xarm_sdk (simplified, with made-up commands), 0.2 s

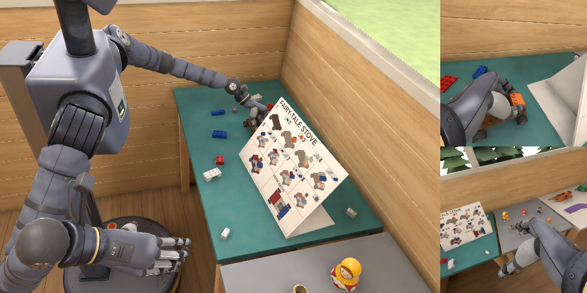R 258 -441 1142, 30 64 -71, 90 -43 0, 96, tips 15 -12 123, 21 106 124, 4 106 125, -13 107 122, -28 104 102. L 634 281 833, 11 -65 -75, -99 -17 1, 15, tips 17 -25 124, 15 -66 125, 7 -45 63, -10 -42 56, -22 -41 51. Base. Camera 324 -821 1723, 9 74 -67, 100 -7 5
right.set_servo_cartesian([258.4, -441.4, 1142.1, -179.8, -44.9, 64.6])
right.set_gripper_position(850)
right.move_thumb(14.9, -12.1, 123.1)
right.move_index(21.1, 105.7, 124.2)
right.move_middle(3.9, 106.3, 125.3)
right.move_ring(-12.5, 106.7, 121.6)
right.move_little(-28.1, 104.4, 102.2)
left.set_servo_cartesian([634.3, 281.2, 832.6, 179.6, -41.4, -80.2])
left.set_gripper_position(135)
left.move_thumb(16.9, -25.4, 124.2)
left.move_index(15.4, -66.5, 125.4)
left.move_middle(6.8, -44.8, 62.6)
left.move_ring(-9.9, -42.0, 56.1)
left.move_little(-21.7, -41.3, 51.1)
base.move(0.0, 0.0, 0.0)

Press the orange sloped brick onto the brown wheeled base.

right.set_servo_cartesian([259.4, -441.2, 1141.8, -179.7, -44.9, 64.5])
right.move_thumb(14.9, -12.0, 123.1)
left.set_servo_cartesian([635.0, 281.4, 828.0, 179.5, -41.2, -80.2])
left.set_gripper_position(2)
left.move_thumb(14.9, -40.4, 120.3)
left.move_index(17.1, -52.2, 121.4)
left.move_middle(6.8, -44.8, 62.5)
left.move_ring(-10.0, -42.2, 55.8)
left.move_little(-20.9, -40.4, 51.8)
